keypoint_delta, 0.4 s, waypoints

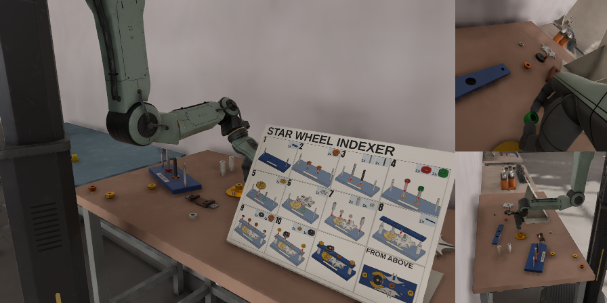R 97 409 1033, 0 100 0, 78 0 -63, 9, tips 23 36 128, 24 74 130, 8 54 76, -13 51 68. Base. Camera 442, 0 27 96, 100 1 0

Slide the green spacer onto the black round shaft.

R432468561502500492494501510t501504499i501494498m500500500r500501500 B500500500
